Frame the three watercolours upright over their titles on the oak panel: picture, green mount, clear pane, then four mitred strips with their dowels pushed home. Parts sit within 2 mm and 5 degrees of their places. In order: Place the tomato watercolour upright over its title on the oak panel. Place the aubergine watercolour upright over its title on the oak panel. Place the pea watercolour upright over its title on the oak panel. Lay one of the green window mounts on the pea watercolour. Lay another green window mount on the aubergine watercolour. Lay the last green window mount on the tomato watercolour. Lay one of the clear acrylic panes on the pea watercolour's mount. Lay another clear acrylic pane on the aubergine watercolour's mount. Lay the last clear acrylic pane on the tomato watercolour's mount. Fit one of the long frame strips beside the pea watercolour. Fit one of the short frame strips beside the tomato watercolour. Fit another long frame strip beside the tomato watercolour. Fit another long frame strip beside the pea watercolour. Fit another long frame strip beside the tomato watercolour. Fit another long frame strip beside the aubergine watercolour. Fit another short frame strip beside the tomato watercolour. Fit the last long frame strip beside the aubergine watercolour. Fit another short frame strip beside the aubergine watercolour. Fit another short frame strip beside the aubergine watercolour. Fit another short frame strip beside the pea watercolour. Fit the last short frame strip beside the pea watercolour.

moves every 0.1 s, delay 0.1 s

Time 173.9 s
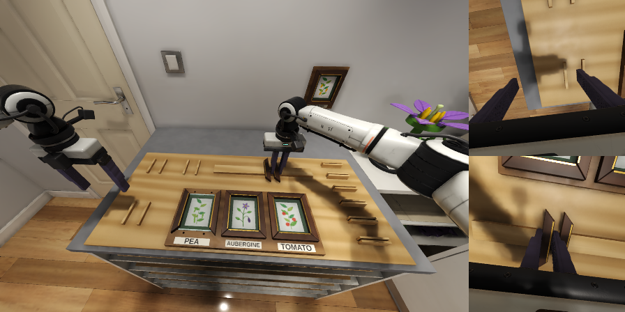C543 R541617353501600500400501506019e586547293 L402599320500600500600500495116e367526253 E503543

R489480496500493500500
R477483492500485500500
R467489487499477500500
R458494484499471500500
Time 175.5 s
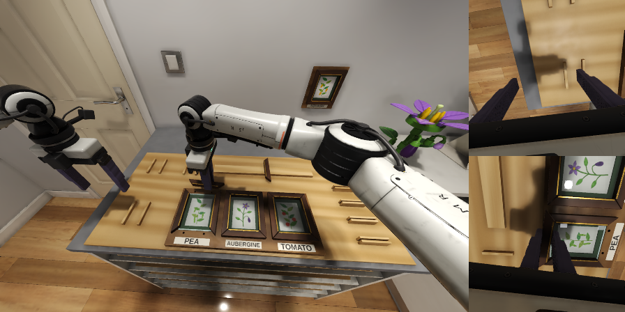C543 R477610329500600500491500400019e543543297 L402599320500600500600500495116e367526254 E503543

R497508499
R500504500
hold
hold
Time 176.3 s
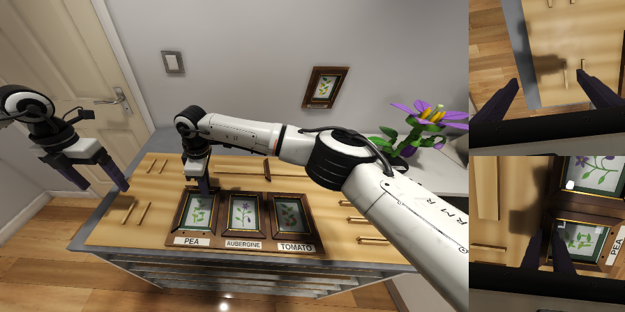C543 R475615329500600501495501400019e543546296 L402599320500600500600500495116e367526253 E503543

R500503498
R500503499
R500502500
R500502501
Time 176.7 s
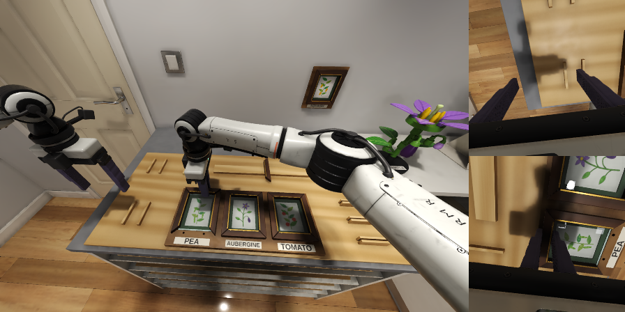C543 R475616328500600501495501400019e544546296 L402599320500600500600500495116e367526254 E503543

hold
R501502501
R501504501
R500505500
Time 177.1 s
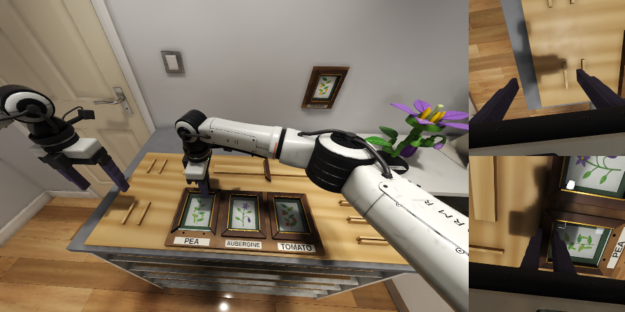C543 R475617328500600500495500400019e544547296 L402599320500600500600500495116e367526254 E503543

R500504500
hold
hold
R500502500500500499510
R500502500500500499506
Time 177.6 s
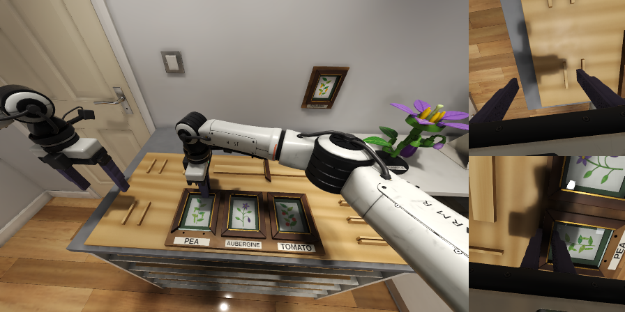C543 R475618328500600500495500400019e543547296 L402599320500600500600500495116e367526254 E503543

hold
R500502500500500500500
hold
hold
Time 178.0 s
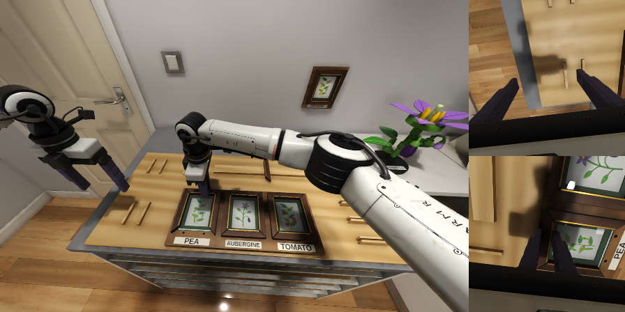C543 R475618328500600500494500400025e543547296 L402599320500600500600500495116e367526253 E503543

R500497500
R500492500
R502485501500499500500
R505479503500496500500
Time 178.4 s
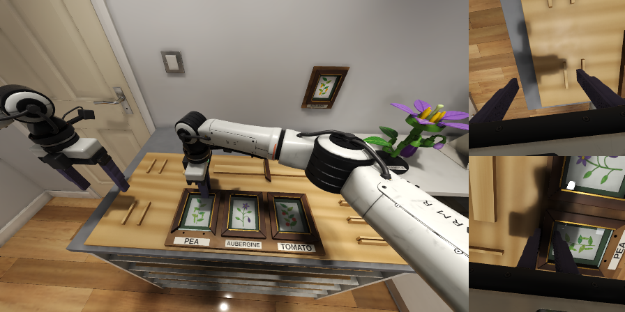C543 R475616328500600501495501400025e544545296 L402599320500600500600500495116e367526253 E503543

R514480508500489500500
R526485514500480500500
R536491519499472500500
R542496523499467500500
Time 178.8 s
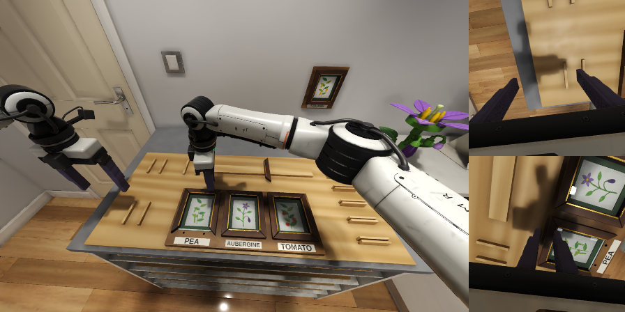C543 R484608333500600501517501402025e552541298 L402599320500600500600500495116e367526254 E503543

R545499525500465500500
R546500525500464500500
R546500525500464499500
R546500525500464499500
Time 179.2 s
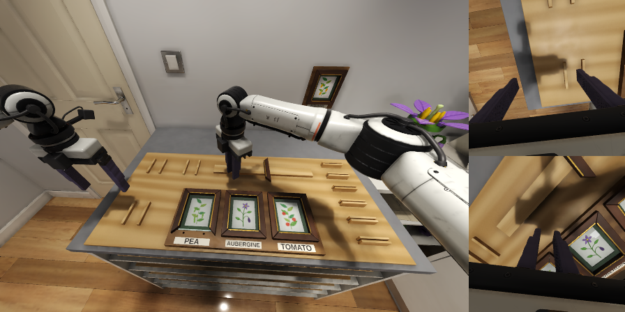C543 R504608344499600500565501424025e565541298 L402599320500600500600500495116e367526253 E503543

R545499525500463500500
R545499525500463500500
R542500523500467499500
R536503519500472499500
